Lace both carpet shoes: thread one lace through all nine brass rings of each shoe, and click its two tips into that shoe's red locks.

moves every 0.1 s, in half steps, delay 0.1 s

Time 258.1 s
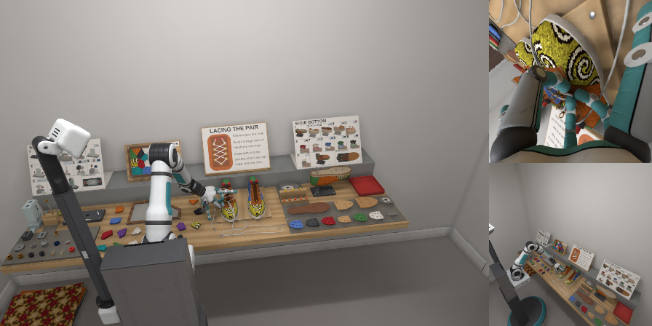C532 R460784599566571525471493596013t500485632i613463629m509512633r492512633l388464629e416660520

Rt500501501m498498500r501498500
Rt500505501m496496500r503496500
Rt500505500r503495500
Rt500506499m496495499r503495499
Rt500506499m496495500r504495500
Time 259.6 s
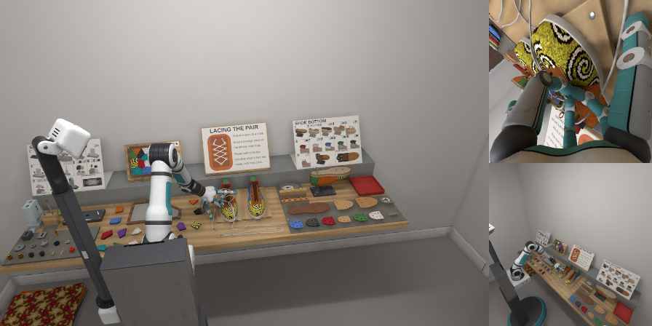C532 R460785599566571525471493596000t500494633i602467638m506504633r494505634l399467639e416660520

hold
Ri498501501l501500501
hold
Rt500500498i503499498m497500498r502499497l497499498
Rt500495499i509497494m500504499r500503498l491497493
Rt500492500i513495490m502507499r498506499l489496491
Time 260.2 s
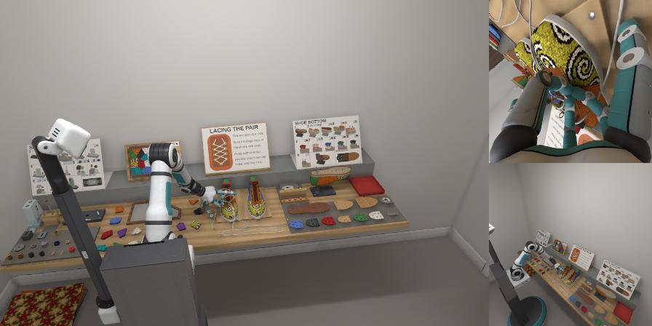C532 R460784599566570525471493596000t500493633i600468639m506505633r494506634l400467639e416660520

Rr498506499l489496491
Ri505499496m502505500r498504499l493498494
Ri505499496r498503500
Ri505499496
hold
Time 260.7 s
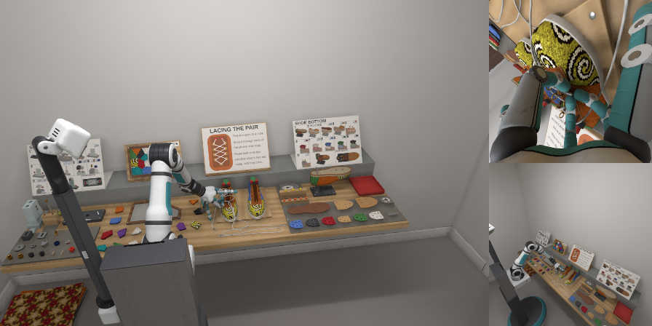C532 R460784599566571525471493596013t500486633i611464631m508511633r492512632l388464629e416660520

R495496497i501500499
R489490496502500499500i499500500r499500500
R487482497r500499500
R492476499502502496500
R494478502503504487500i502499498r501499500
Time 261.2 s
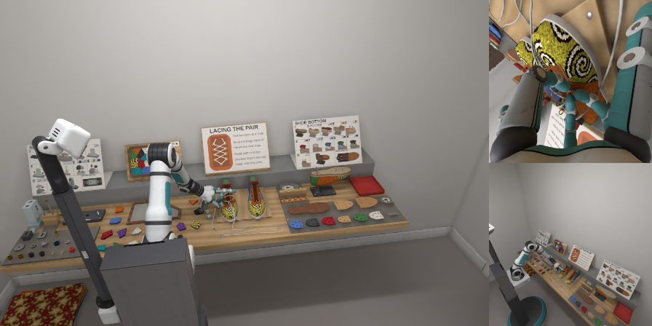C532 R458782598567570525471493596014t500486633i610464632m509512633r491513632l387464629e414659519

R497486505503504482500i502499498
R497490505502506477500
R498492507502506475500i504499496
R498492507504506476500
R500494503503506479500
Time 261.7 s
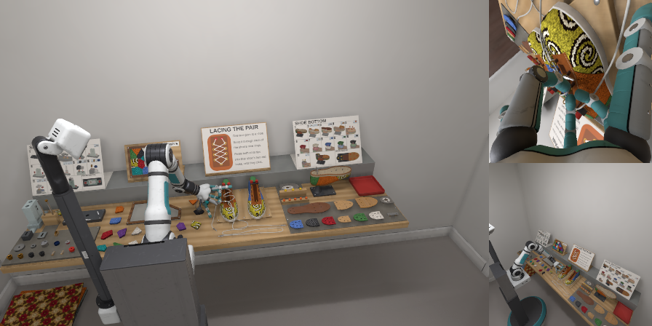C532 R457778600580555523475496597013t500486633i610464632m509512633r491512632l387463629e410663524

R500494500
hold
R502498499
hold
hold
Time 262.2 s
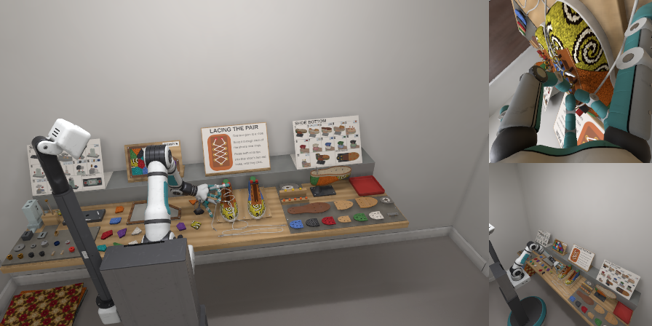C532 R457778601584549522477496597013t500486633i611464631m509512633r491512632l387463629e409665526

R503500495501496507500
R506502492500492516500
R510504490499488524500
R508506488501486530500
R508506488501484530500
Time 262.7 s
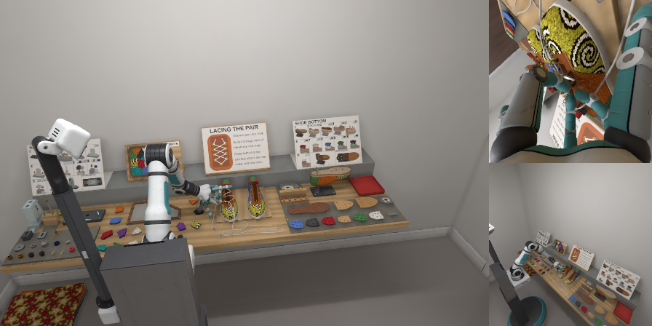C532 R458779600575560527471493595013t500486633i611464631m509512633r491512632l387463629e411661522

R507506489500484526500
R511512494500488518500
R512516498502494512500
R511516501
R508514501
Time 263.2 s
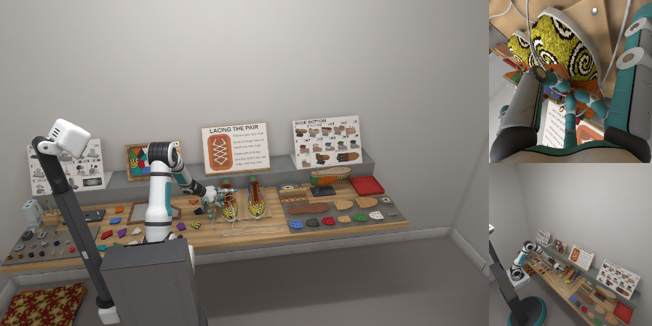C532 R460783599561571535463486592013t500486633i611464631m509512633r491512632l387463629e417656516

R506508501
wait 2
Rt500502500i502499498m499499500r500499501
Rt500505500m497496500r502496500
Rt500505500
Rt500505500m497496500r503495500
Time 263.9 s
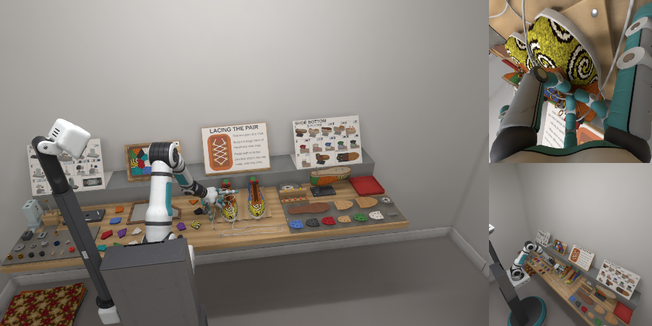C532 R460784599561571535463486592008t500489633i611464631m508510633r493511633l387463629e417657517

Rt500505500m496496500r503495500
Rm496495501r503495500
Rt500501499m497498499r501498498
Rt500504497i501500499m496497496r503496496l501500501
Rt500507495i498501501m495496494r505494495l505501504
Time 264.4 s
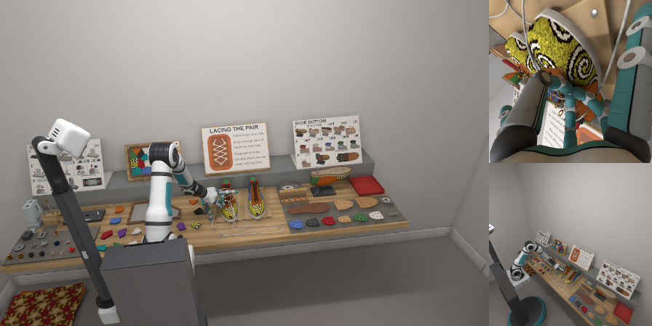C532 R460784599561571535463486592002t500492634i611464631m506506635r494508634l387463629e417657517

Rt500508494i495502504m494495494r506493494l506502505
Ri494502505l506502505
Ri495502504r505494495l506502505
Rt500504497m495497496r504496496l506502505
Rt500502498m496498497r503497497l506502504
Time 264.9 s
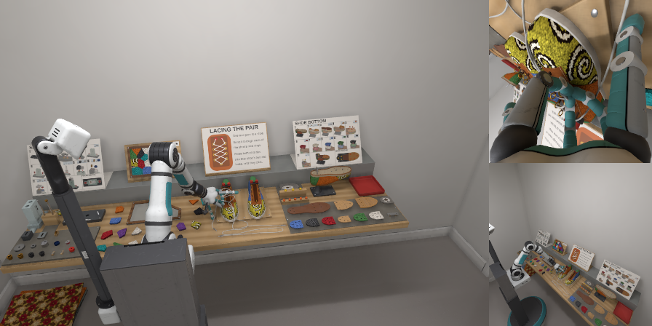C532 R461784599561571535463486592000t500495632i601467639m506505633r494506633l395466636e417657517

Rt500502499i502499498m496498498r503498498l506502504
Ri504499497l505502503
Rt500499499i508497494m497500498r501500498l499500500
Rt500494500i507498495m500504499r499503499l491497494
Rt500491500i511496491m502506499r497505499l487496490
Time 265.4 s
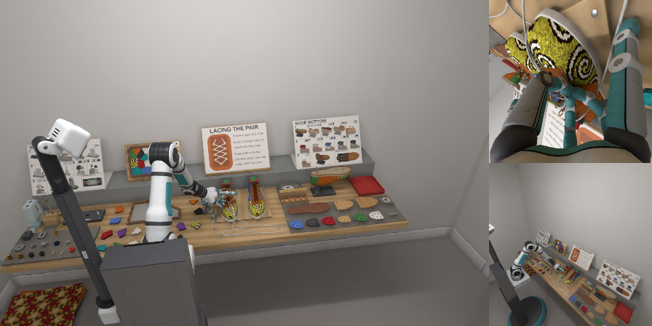C532 R461784599561571535463486592000t500494632i603467638m507505633r494507633l400468639e417657517

R502498499r497505500
Ri507498494r497504500l494498494
Rr498503500
R496496498
R489494496498500501500r498502501
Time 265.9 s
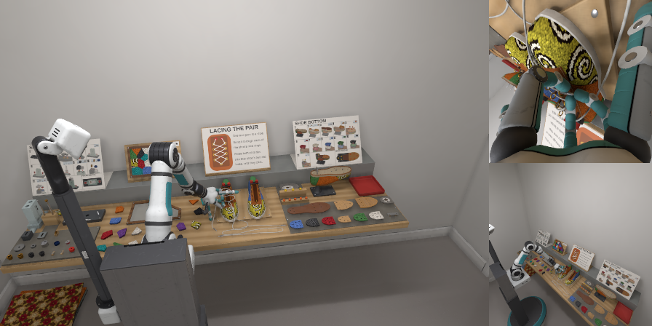C532 R461784599561571535463486592012t500486632i612464630m508511632r492512632l388464630e417657517

R488486495r499501501
R492478496500502500500r500499500
R494476499502504493500
R497478503501506486500
R497484503502506483500
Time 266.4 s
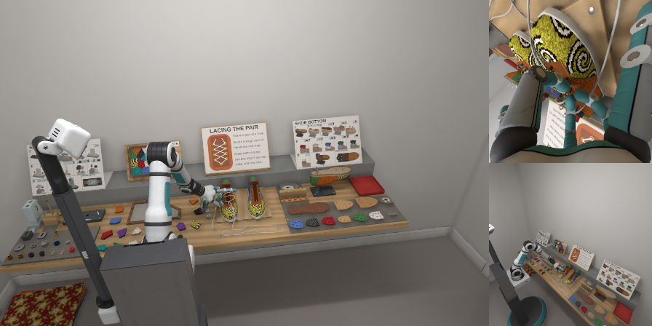C532 R458780598562570534464487593013t500486632i613464629m509511632r491512632l388464629e416656515

R497486503503506485500
R500492500502504490500
hold
hold
R502498499
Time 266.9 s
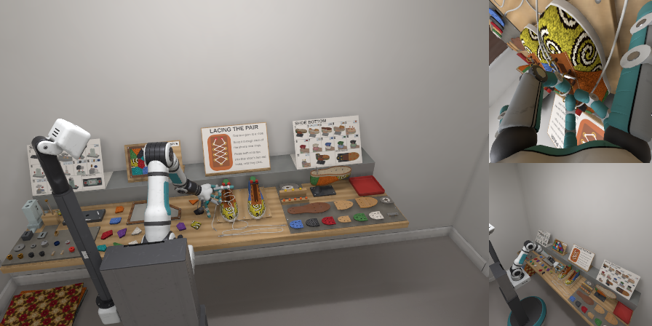C532 R458778599571563532467489594013t500486632i613464629m509511632r491512632l388464629e413657517

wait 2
R503504495499498506500
R505508493499496511500
R508512491500494516500
R506514492498494517500
R509516495499496511500
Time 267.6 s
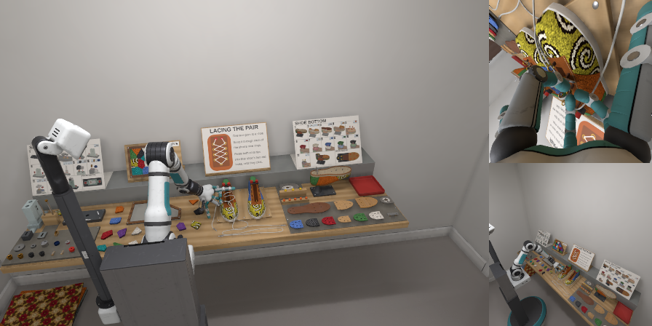C532 R458780598565568534465487593013t500486632i613464629m509511632r491512632l388464629e415656515

R510518500
R510516502
R507510502
R504504499
hold
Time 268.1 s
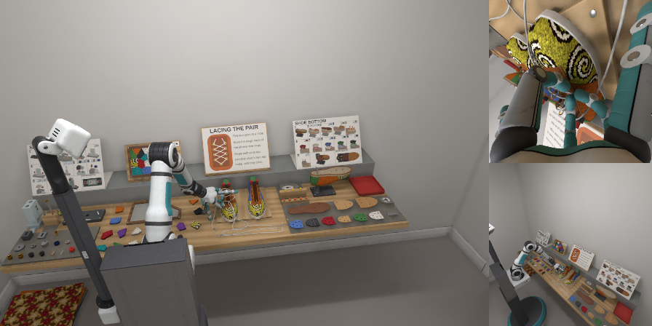C532 R460784599561571534464486592013t500486632i613464629m509511632r491512632l388464629e417657517

hold
Rt500501500m499499500r501499500
Rt500505500m497496500r502496500
hold
Rt500505500m497496500r502496500
Rt500505500m496496500r503496500
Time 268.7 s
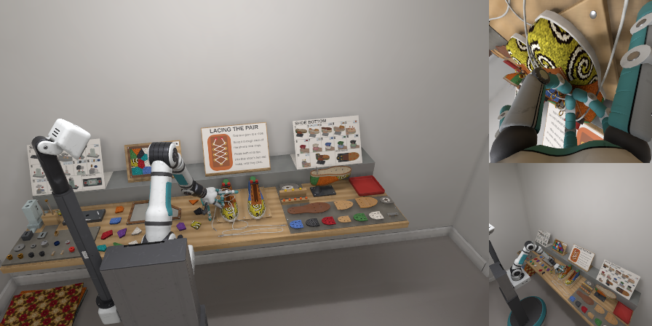C532 R460784598561571534464486592005t500491632i613464629m506508633r493509633l388464629e417657517

Rt500505500m496496501r503496500
Rt500501499m499499499r501499499
Rt500504497i499500501m497497496r503496497l500500501
Rt500506495i496501504m496495494r504494495l502501503
Rt500507495i493502506m495495495r505494495l506502505
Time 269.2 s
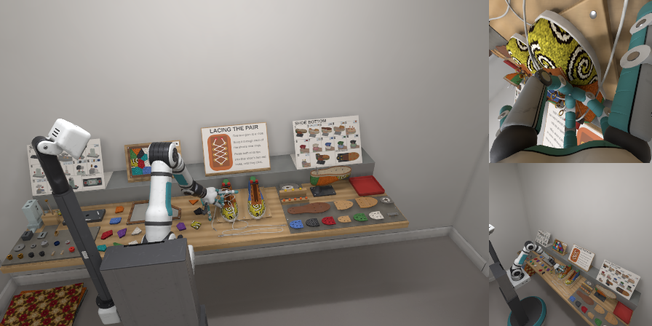C532 R460784598561571534464486592000t500493633i612464630m505505633r494508633l387464629e417657517

Ri493502506l506502505
Ri494502505l506502505
Ri494502505l506502505
Ri494502505l506502505
Ri494502504l506502504
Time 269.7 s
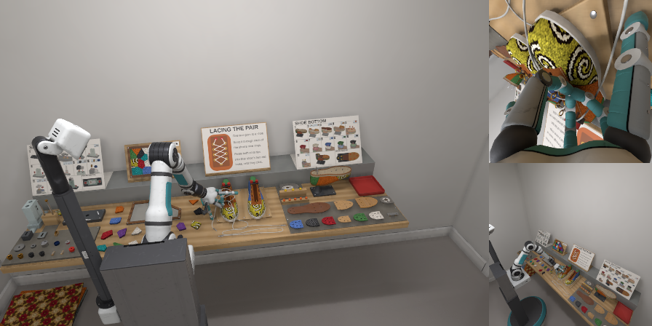C532 R460784598561571534464486592000t500493633i603467638m505505633r495508633l397467637e417657517

Ri497501502l507502504
R493498498500494500500i498500501l506502504
R485498497500490500500i497501502l507502504
R481496495500488500500
R482494494500488503500
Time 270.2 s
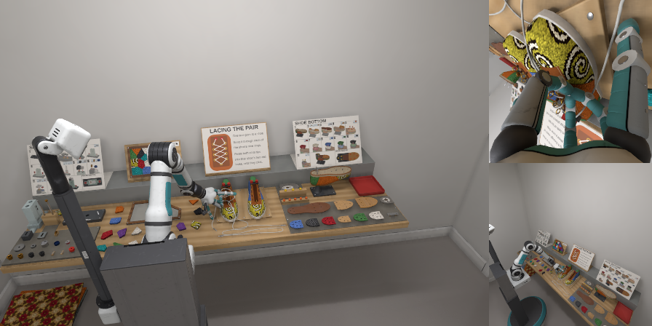C532 R458784598560571537460486591000t500493633i598468641m505505633r494508633l406470643e417657516

R486484496500492503500l503501501
R492472496
R493462498500502510500l503501501
R494456499501508520500
R496450498499514527500
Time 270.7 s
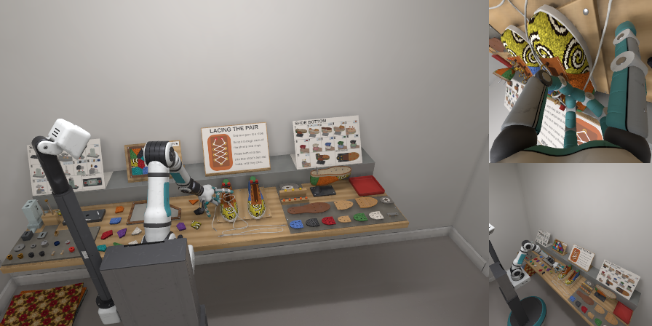C532 R454778598554574539458484589000t500493633i596469642m504505633r495508633l410471645e416653511

R494448499497518531500
R491442502498522533500
R491428502504532536500
R491414502509540536500
R493402504515550534500
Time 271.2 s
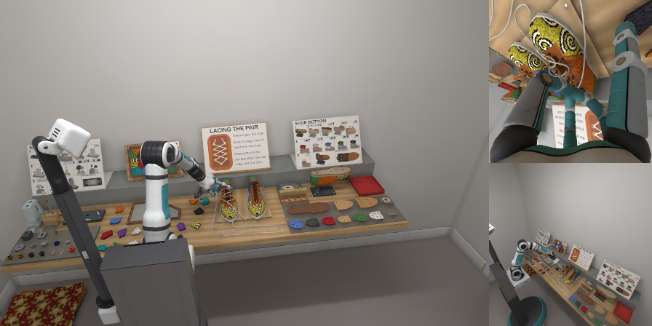C532 R452760598537588530490472595000t500495632i596469642m505503632r494506633l411471645e417646497

R494394508521560532500
R494390508524566529500
R495390507526566528500t500505496
R497390505526566525500
R497388505529568523500
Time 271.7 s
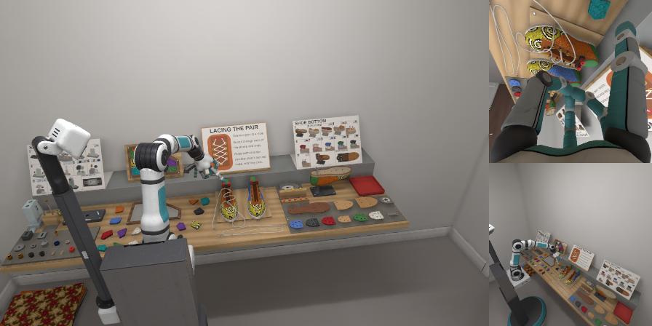C532 R450734601530590531546458578000t500494632i596469642m506504632r494506633l411471645e417642488

R495390507535570518500t500502499i499500500m497499499r503499498l501500501
R494392505540570514500t500501499i502499498m497500499r502499498l495498498
R494392505543568511500i504499497l492497496
R494394505547568510500i503499498r502498498l491497495
R494398505552566509500i503499498l493498496
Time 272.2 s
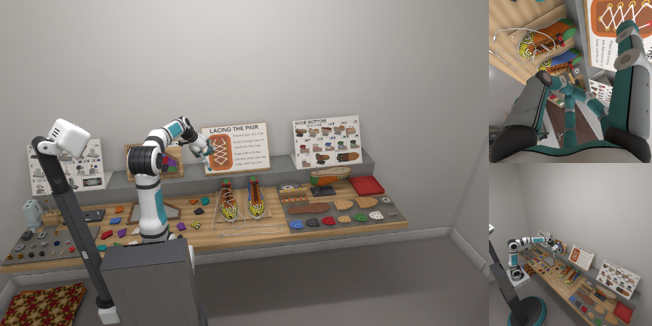C532 R448701603542581541587451509000t500494633i598468640m506505633r493507633l404469642e414640476

R494402505553564508500t500501498l495499497
R495414504549556509500i502499498l497499498
R495432504542544507500
R498450504531532506500i502500499
R498464501522522505500m497500499l499500499
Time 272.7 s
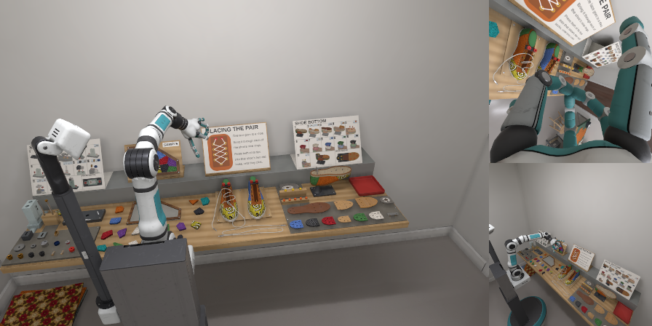C532 R447680605557566548580465452000t500493632i601467638m506505633r493507633l399467639e413639473

R500480500513510503500
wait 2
R503500497r502498498
Rm498500499
hold
R503504497497498497500t500501499i501499499l499499499
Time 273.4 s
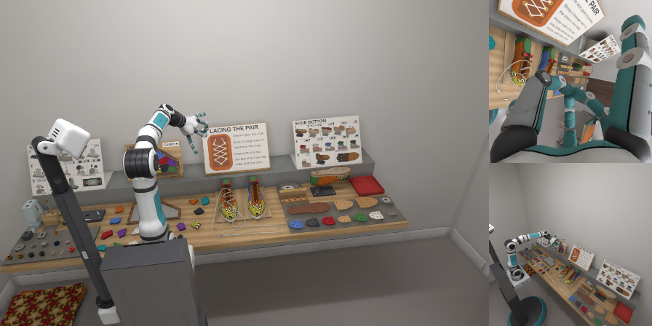C532 R447678605559564549578469446000t500493632i602467638m506505633r493507633l399467638e413639472

R505516496491492495500t500497500i505498496m500503500r500501499l495498497
R506534495482484491500t500492500i509497493m503507500r498505499l492497494
R508550494474474485500t500491500i510497492m504508500r497506499l491497492
R509568492465464480500r498504500l495498495
R511584491457454476500t500498501l494498494
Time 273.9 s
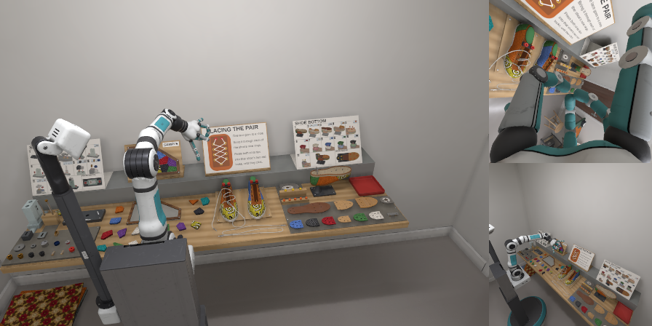C532 R448689604557567547582451470015t500484632i612464630m509512632r491512632l392465634e413639473

R512596490451448473500l494498494
R514600489450446471500l496499496
R514602489450444474500m499500500l496499496
R512602490450442474500m499499500r501501500
R515602490450440474500
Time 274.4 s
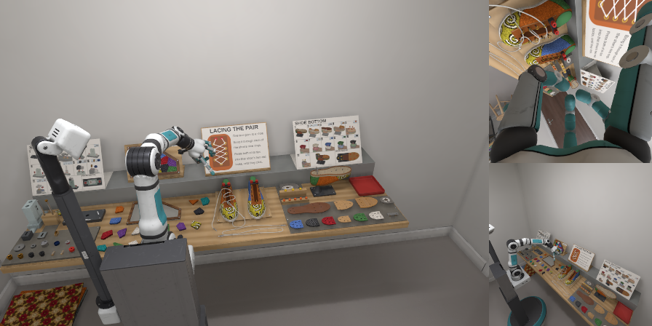C532 R451716602552574543565433537016t500484633i613464629m509513632r491512632l391464632e413640478

R514604489451438476500
R512604490452438477500
R512602490455438477500
R512602490455438477500
R514602489454436479500
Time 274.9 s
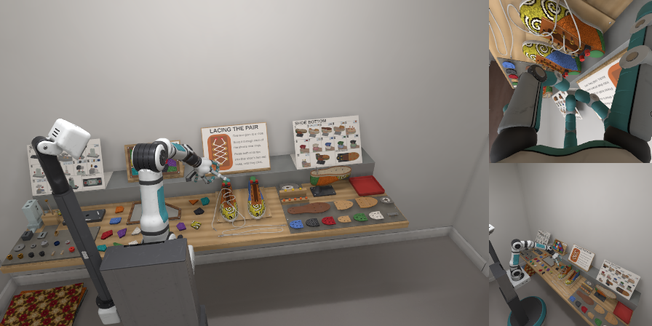C532 R454742599547580538519449584015t500484633i613464629m509512632r491513632l391464632e415642486

R514602489455434480500
R512602490459434482500
R512594490463440484500
R511582491469450487500
R511570494478464492500
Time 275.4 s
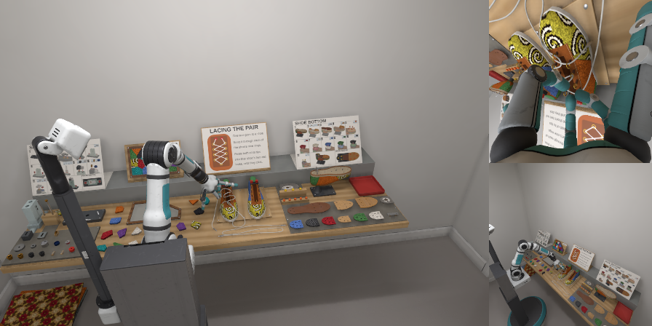C532 R457771597541586530457489589015t500484633i613464629m509512632r491513632l391464632e419649503

R510556497489482496500
R512542498
R510532502
R508526504
R507520502500500500500
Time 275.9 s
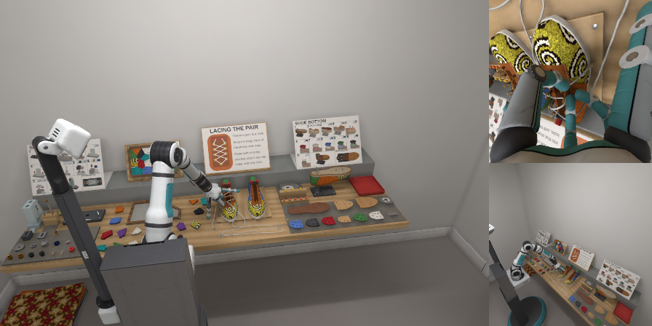C532 R459783597540587529449494586015t500484633i613464629m509512632r491513632l391464632e422654511

R506514501
R504510499
R503508500
hold
Rt500504499m498498500r501498500l497499497
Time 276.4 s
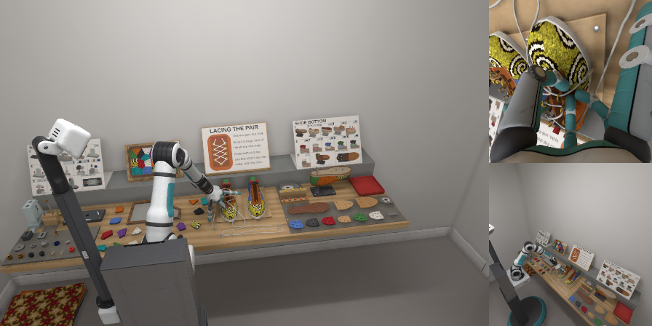C532 R460786598540587529449495586015t500484633i613464629m509512632r491513632l391464632e423655513

Rt500505500m497496500r502496500
Rt500505500
Rt500505500m497496500r503496500
Rt500505500m497496500r503496500
Rt500505500m496496500
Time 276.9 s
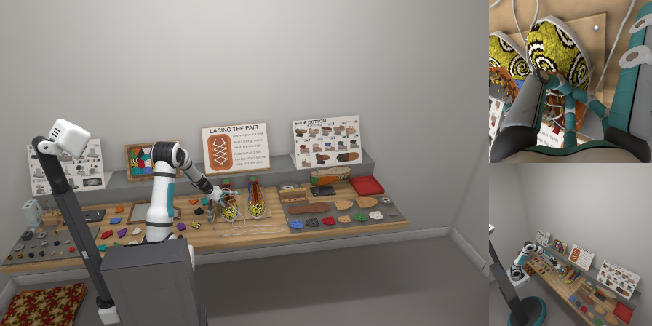C532 R460786598540587529449494586004t500491633i613464629m507508633r493508633l391464632e423655513

Rt500505500m495495501r504496501
Rt500506499m495494500r505495501
Rt500501499m494494499r505494501
Rt500503498m497497498r503498498
Rt500507494i499500501m495495495r505496495l498499498
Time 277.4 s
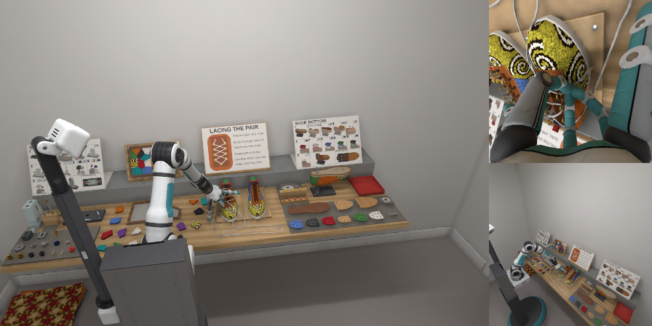C532 R460786598540587530449494586000t500492636i613464629m505505637r495505636l391464632e422655513

Rt500511492i496501503m493493493r507494493l501500500
Rt500512490i493502506m492491492r508492492l504501503
Rm492491492l505502504
R505500496i494502505l504501503
R502494496i494502505l502501501
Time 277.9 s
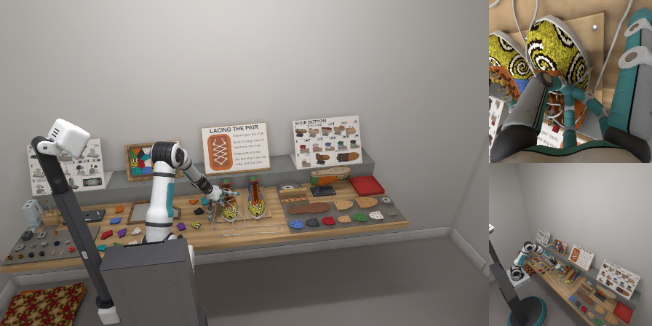C532 R460786598540587529449494586000t500494635i606466635m505505636r495504635l399467639e422655513

R499488496i494502505
R495482497t500510492i494502504m493492493r507494494l499500499
R491478495t500507494i497501502m494494495r505496496
R489476493t500506495r505497496
R491474495i498500501
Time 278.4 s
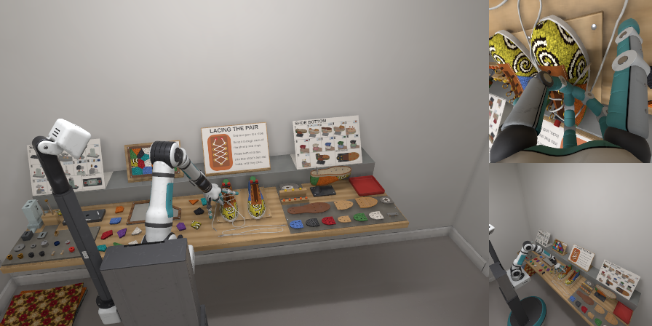C532 R458781597540587529449494586000t500493635i599468641m505505636r495504635l404469643e421653510

R492474496i498500501
R492474496
R492476496i499501501l495498496
R495482497
R497490497
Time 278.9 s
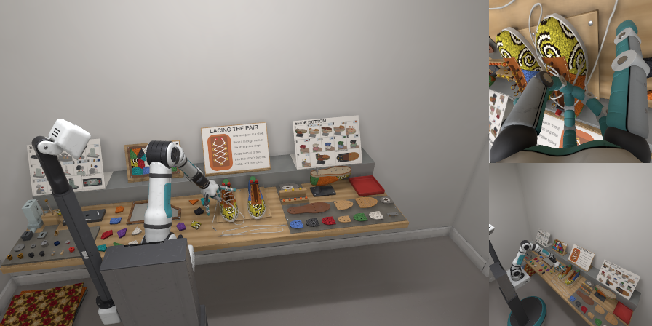C532 R456776596540587529449494586000t500493635i597469642m505505636r495504635l404469643e420650506

Ri501500499
hold
hold
Ri499500501
Ri497501501
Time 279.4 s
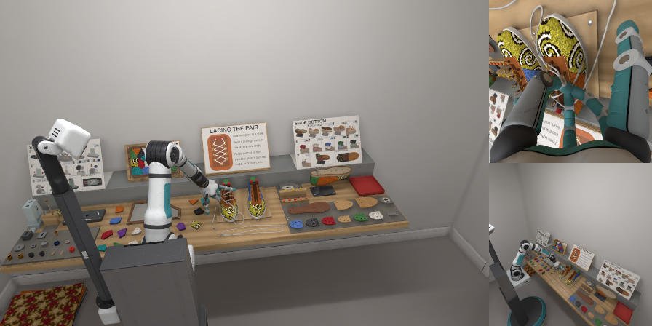C532 R456775596540587529449494586000t500493635i597469642m505505636r495504635l404469643e419650506

Ri498500501
hold
R500492497i498500501
R499480498499500506500i498501501
R496464498498502510500
R493448498496502514500i499501500
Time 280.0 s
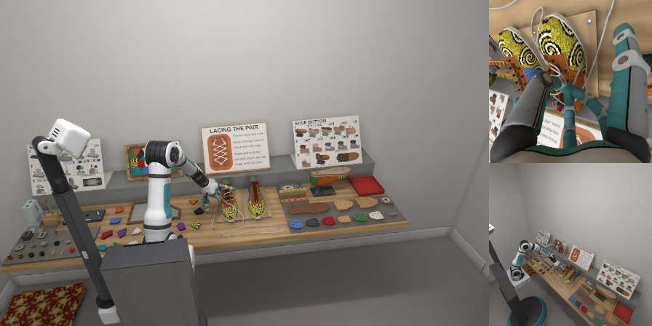C532 R455773596538588529450494586000t500493635i594469643m505505636r495504635l404469643e419649504

R490436498493502516500i499500500
R490428498494502518500t500507494i498500501
R492422499495502519500t500508493i498501501m494494494r506496495l495499497
R492416499497504518500t500509492i498501501m493493493r506495494
R492412499497504515500i498501501r507494494
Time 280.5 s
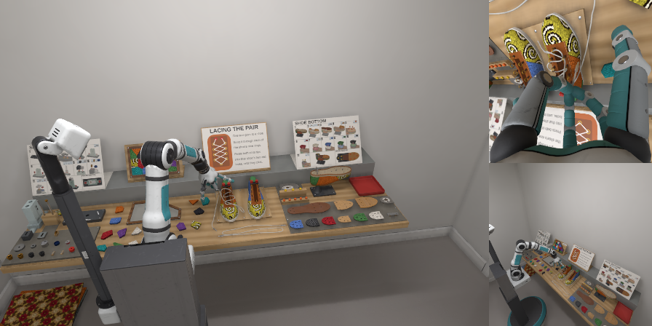C532 R452752596523594524453489588000t500493635i591471644m505505636r495504635l402468641e419645494

R492410499499504514500t500510491m492492492r507494493l498499499
R493408498499504514500t500511490m492491491r508493492
R493408498499504514500
R496408498499502514500i499500500l501500500
R496408498499502514500
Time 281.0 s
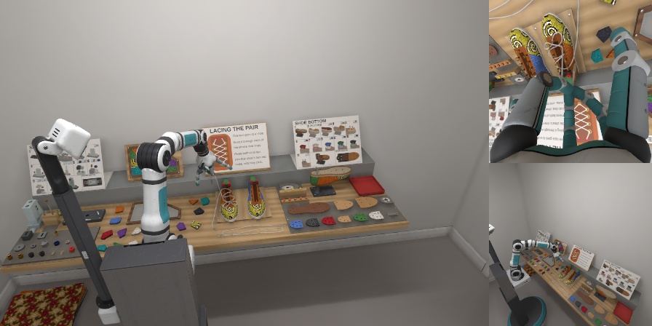C532 R449728596511597522458484589000t500494635i590471645m505505636r495503634l401468640e419642486

R493408498499504514500l502501501
R493408498500504513500l505502503
R496414498499504511500l505502503
R496426498499502511500t500510492m492493493r507495494
R496442498498502510500t500510491m492492492r507494493l503501501
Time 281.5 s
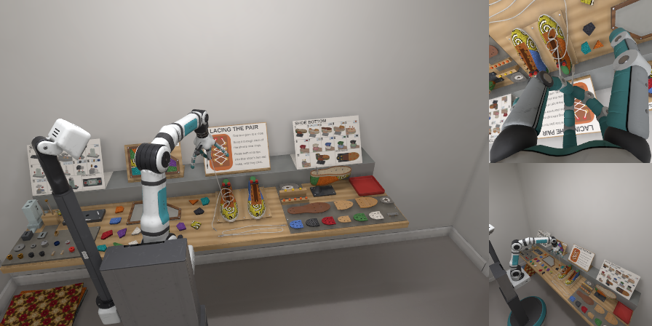C532 R447705596501598521463480591000t500494635i589471645m505505636r495503634l406470643e419642485

R499456498499502506500t500510492r507495494l503501501
R499472498t500507494m494495495r505497496l503501501
R500486497500500503500l502501501
R500496497i501500500l501500500
Ri502499499
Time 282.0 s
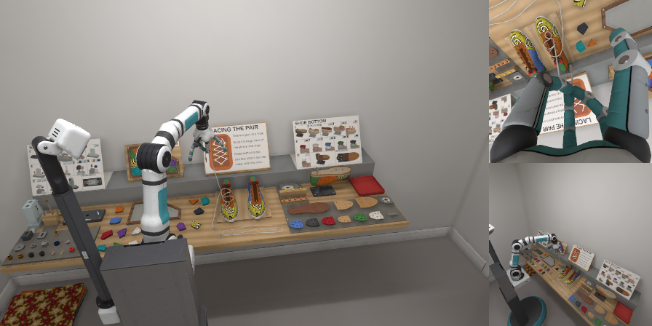C532 R447699596498598521464480591000t500494635i589471645m505505636r494504635l410471645e419642486

Rl499500500
hold
Ri501500500l499500500
hold
hold
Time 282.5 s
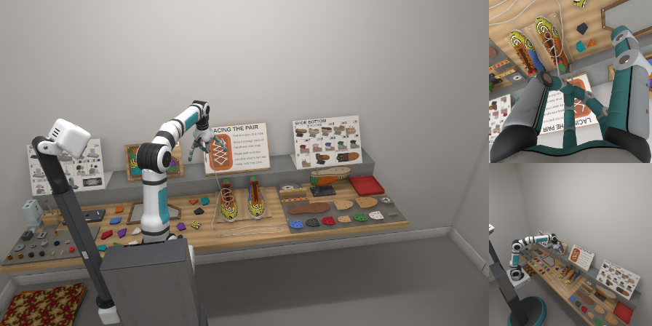C532 R447699596498598521464480591000t500494635i592470644m505505636r494504635l409471644e420642486

hold
R500488497502500499500
R497480497503500497500
R495476497505502496500
R496476495505502496500
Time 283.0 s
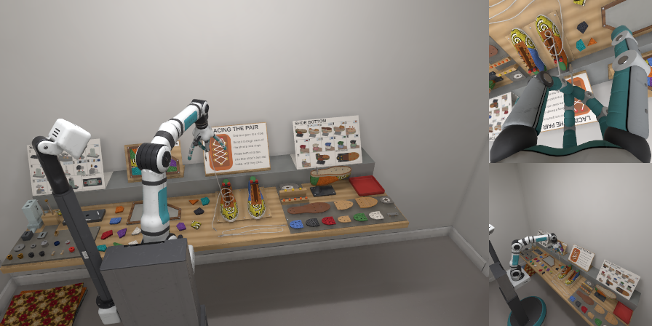C532 R446696596499597523464479591000t500494635i591470644m505505636r494504635l409471644e419642484

R496476495505500496500
R495476497503500497500
R495476497503502497500
R497478497503502497500
R499486496503500497500
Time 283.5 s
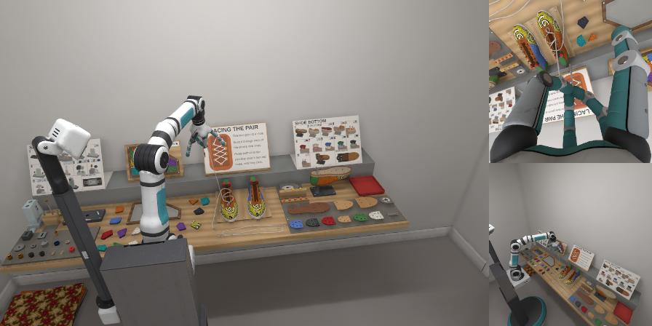C532 R445690596502597525465477591000t500494635i591470644m505505636r494504635l409471644e418641483

R500494497
hold
hold
hold
hold
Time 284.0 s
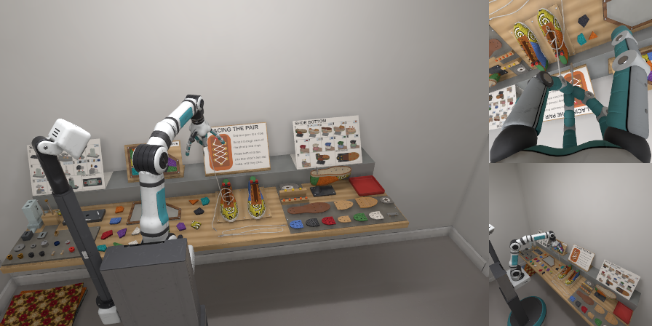C532 R445689596503596526464476590000t500494635i591470644m505505636r494504635l409471644e418641482

hold
hold
R500494497501500502500
R500488497504500502500
R499484496506500501500
R499484496506500501500
